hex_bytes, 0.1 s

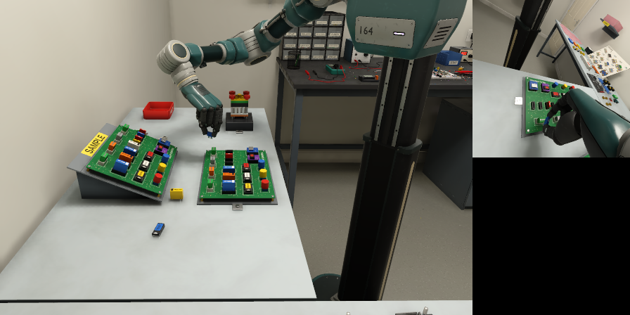R -72 369 931, 0 100 0, 84 0 -54, 6, tips 15 32 125, 16 61 126, 6 45 63, -10 42 56, -22 41 51. Base. Camera 456, 0 44 90, 100 -1 0

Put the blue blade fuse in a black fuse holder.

80889E8318047FF66BFFF800800800800800800800800800800800800800800800800800800
